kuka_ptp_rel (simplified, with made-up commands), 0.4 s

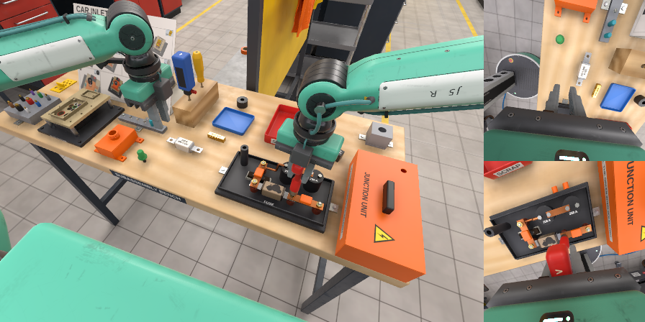R joints 114 16 -111 113 -73 69 -80, 456 8 135, 0 0 -100, -19 -98 0, 21. L joints 96 70 -88 119 96 -96 -44, 483 354 169, 0 0 -100, 100 -6 0, 18. Torso joints 660. Base. Camera 128 27 546, 60 21 -77, 32 -95 0

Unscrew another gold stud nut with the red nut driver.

R: PTP_REL {A1 5.10, A2 -2.18, A3 -5.25, A4 -0.19, A5 4.36, A6 -5.45, A7 48.47}
R: GRIP(0.0)
L: PTP_REL {A1 0.06, A2 -0.02, A3 0.03, A4 -0.03, A5 0.06, A6 -0.07, A7 0.00}
